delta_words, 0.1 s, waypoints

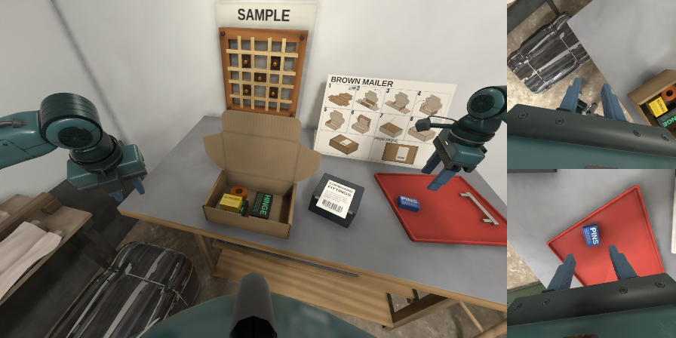R 475 371 377, -1 100 1, 35 0 94, 57. L -281 339 298, -13 97 22, 89 1 46, 34. Base. Head 0 42. Camera 1351, 0 67 74, 100 0 0

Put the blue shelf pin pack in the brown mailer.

R down 50 ccw 1 L right 1 away 1 tipaway 0 B500500500 E503500
